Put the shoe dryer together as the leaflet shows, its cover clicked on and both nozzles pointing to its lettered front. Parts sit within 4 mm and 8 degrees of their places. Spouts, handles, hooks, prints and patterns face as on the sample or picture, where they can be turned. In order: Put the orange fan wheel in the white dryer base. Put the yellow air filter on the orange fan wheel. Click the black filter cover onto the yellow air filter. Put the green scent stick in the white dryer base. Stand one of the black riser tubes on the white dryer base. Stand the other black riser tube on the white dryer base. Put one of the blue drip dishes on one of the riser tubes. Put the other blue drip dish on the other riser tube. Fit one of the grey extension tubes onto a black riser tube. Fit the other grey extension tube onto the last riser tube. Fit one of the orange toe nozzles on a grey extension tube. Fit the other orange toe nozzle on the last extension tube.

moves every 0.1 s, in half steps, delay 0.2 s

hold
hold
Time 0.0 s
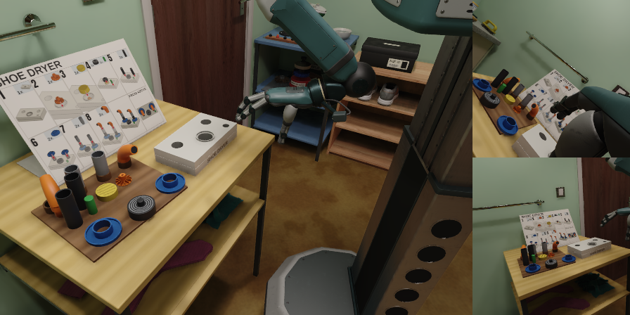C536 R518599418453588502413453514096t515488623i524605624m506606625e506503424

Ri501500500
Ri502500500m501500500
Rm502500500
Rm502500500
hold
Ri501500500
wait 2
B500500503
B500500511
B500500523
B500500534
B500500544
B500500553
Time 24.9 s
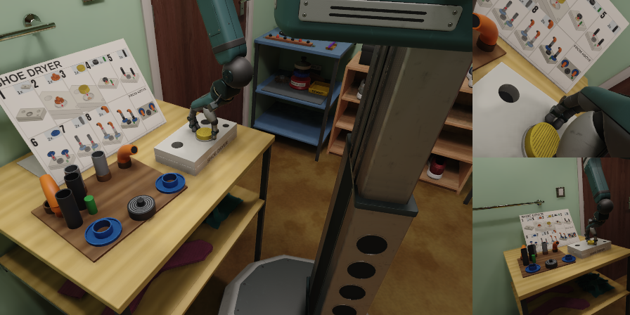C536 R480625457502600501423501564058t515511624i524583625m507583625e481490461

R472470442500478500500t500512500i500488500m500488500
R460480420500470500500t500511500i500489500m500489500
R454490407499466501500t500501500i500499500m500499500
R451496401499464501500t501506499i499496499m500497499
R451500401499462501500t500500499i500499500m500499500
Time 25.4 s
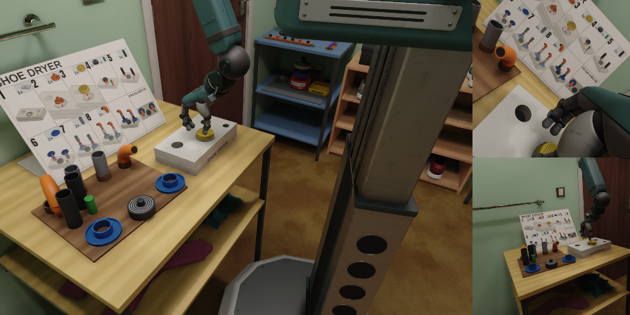C536 R474616443501600501413501549030t515524624i524569625m507569625e470481446

R451502398499462501500t500506499i500495500m500496500
R449504395499464501500t500501501i500499501m500498501
R450506394499464501500t500504500i500499500m500499500
R451508396499466501500t500499501i500501500
R451512398497468500500
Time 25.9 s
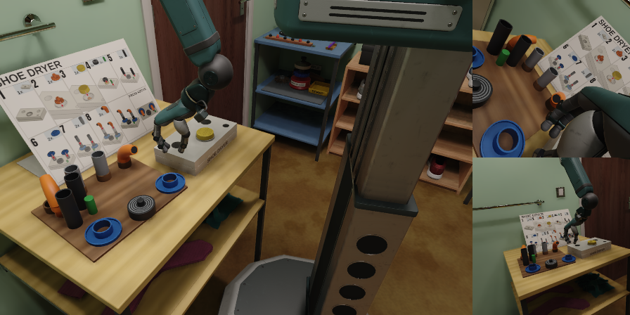C536 R462617420501600501402500520024t515527624i524566625m507567625e461481423

R454516404497472500500
R463520420499478501500
R475524442499484501500
R486522467
R495516486
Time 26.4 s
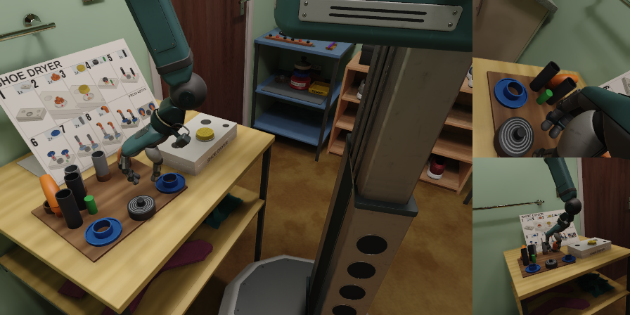C536 R450620395500600501400500493025t515527625i524567625m507567625e460482399

R499508496500498500500
hold
R499500499
hold
R500502500
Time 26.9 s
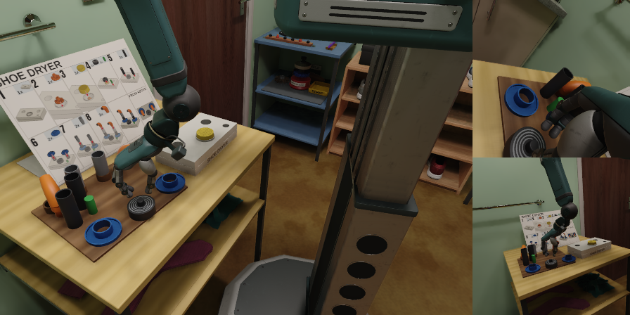C536 R448624390500600500401500488026t515527625i524567625m507567625e460485395

R501514499
R501528499
R500534500
R500530500t500506500i500495500m500496500
R500520500
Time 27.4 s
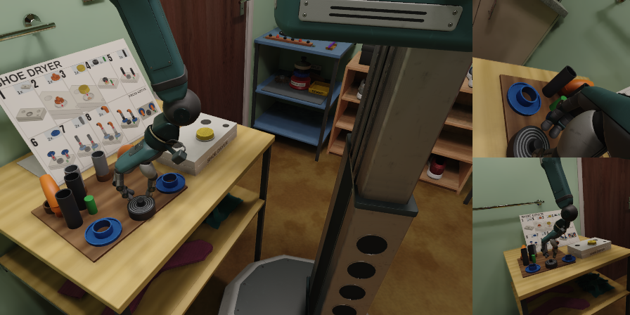C536 R448628390500600500401500488026t515527625i524567625m507567625e460490395

R500510500t500506500i500494500m500496500
Rt500505500i500494500m500496500
Rt500505500i500494500m500496501
Rt500505500i500494500m500495501
Rt500506500i500499500m500501500
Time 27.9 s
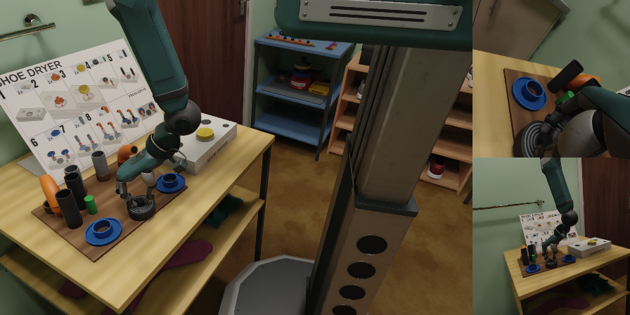C536 R448632390500600500401500488013t515533625i524560626m507562625e460492395

Rt501511497i499495498m500496498
Rt502520492i498491496m499491495
Rt503526488i497486494m499486493
R501498501
R507480510500504500500t502525489i497486495
